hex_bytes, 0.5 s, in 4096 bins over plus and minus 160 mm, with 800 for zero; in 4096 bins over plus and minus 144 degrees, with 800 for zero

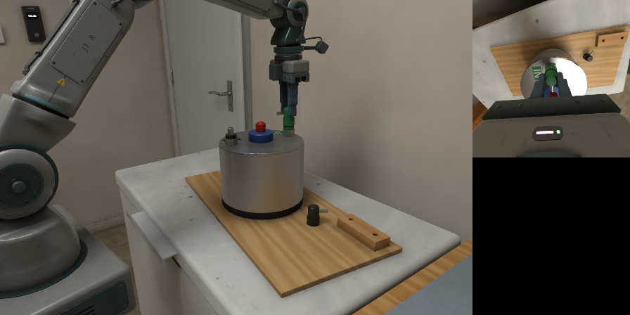R 123 172 834, 1 100 1, 36 0 -93, 23. Camera 416, -1 33 94, 100 4 0

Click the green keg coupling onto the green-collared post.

801800828800800800FF5
